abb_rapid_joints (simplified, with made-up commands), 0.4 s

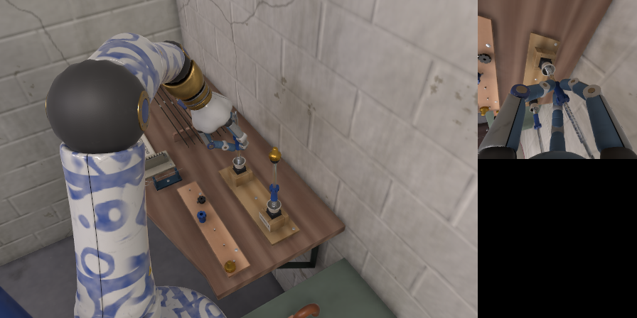R joints -33 16 16 104 -35 58 86, 451 263 123, 40 -18 -90, 85 -30 43, 11, tips 0 -12 146, 11 7 147, -13 8 147. Torso joints 269. Camera 87 -256 699, 41 58 -70, 78 -62 -5
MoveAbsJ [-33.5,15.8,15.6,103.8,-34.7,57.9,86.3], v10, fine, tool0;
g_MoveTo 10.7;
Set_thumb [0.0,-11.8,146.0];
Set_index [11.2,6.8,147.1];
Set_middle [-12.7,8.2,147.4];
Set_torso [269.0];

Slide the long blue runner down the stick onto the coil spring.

MoveAbsJ [-35.4,17.0,14.6,107.2,-39.5,54.6,92.3], v60, fine, tool0;
g_MoveTo 0.0;
Set_thumb [0.0,-9.5,145.4];
Set_index [6.4,4.0,144.8];
Set_middle [-6.6,3.8,144.1];
